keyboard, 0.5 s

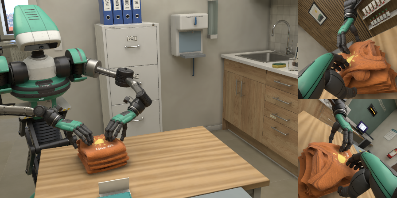R -307 545 1217, 34 94 -6, 92 -34 -19, 63, tips 15 8 124, 21 85 125, 4 86 126, -13 86 122, -27 88 109. L -175 547 1266, -26 94 -21, 71 34 62, 63, tips 15 -8 124, 21 -86 125, 4 -86 125, -13 -86 122, -27 -87 110. Base. Camera 641, -1 28 96, 100 4 0

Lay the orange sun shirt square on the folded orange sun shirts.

R> a6 r1 w2 i1 j3 L> d5 r1 w5 i2 l2 little 1 4 0
